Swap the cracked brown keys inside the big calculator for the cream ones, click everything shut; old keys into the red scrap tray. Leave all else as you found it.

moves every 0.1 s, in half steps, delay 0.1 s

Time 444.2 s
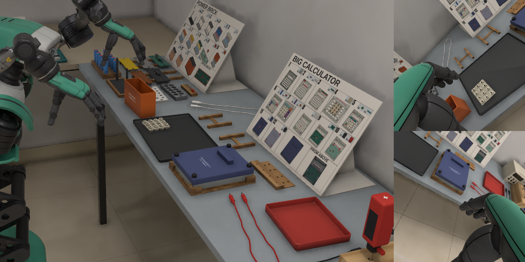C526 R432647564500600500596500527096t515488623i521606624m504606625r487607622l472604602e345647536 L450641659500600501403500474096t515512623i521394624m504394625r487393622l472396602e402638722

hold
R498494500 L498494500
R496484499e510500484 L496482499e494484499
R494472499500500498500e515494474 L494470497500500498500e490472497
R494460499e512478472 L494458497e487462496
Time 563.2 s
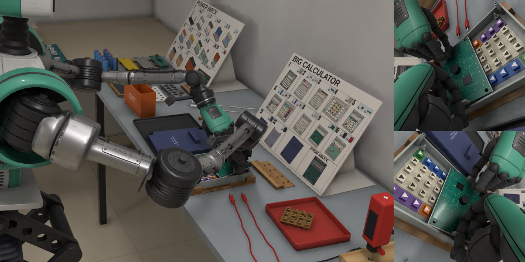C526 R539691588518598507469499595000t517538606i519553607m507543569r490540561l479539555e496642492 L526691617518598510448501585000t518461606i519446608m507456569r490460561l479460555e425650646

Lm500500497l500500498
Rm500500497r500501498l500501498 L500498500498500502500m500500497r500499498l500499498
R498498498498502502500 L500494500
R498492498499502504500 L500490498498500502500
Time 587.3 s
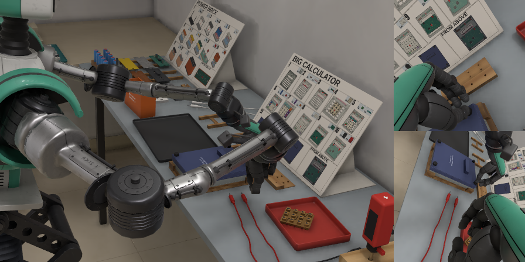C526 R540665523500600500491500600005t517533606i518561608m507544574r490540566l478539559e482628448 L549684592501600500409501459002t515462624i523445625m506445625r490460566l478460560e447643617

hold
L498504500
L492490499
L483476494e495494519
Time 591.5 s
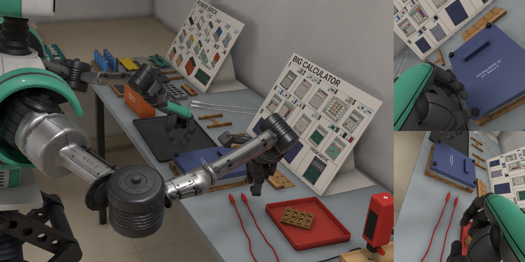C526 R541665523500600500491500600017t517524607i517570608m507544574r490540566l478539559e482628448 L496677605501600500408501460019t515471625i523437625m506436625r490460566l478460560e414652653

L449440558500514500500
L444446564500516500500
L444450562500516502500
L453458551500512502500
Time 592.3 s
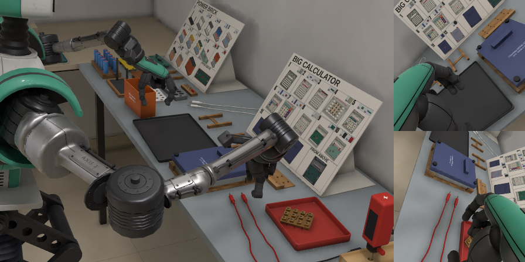C526 R540665523500600500491500600033t515514610i515580611m507544574r490540566l478539559e482628448 L479657624501600500403501475052t515486625i523420625m506419625r490460566l478460560e389638666

L500500500500500500500
hold
hold
hold
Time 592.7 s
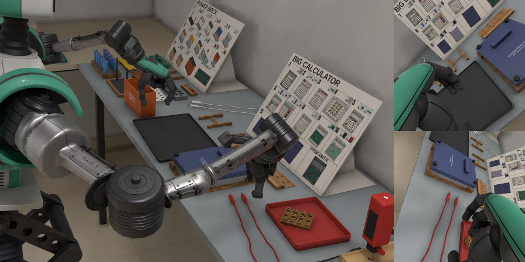C526 R540665523500600500491500600033t515514610i515580611m507544574r490540566l478539559e482628448 L479657625501600500403501475052t515486625i523420625m506419625r490460566l478460560e389638667

hold
hold
hold
hold
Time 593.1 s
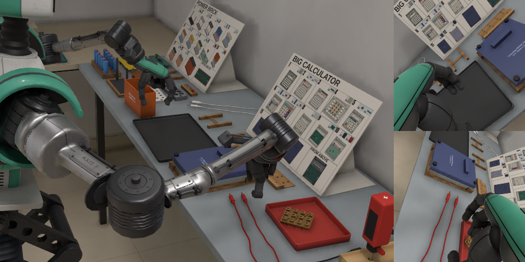C526 R540665523500600500491500600033t515514610i515580611m507544574r490540566l478539559e482628448 L479657625501600500403501475052t515486625i523420625m506419625r490460566l478460560e389638667

hold
hold
hold
hold
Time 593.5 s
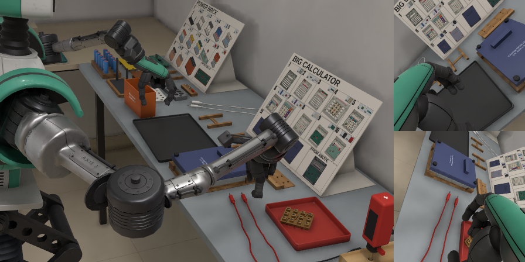C526 R540665523500600500491500600033t515514610i515580611m507544574r490540566l478539559e482628448 L479657625501600500403501475052t515486625i523420625m506419625r490460566l478460560e389638667

done
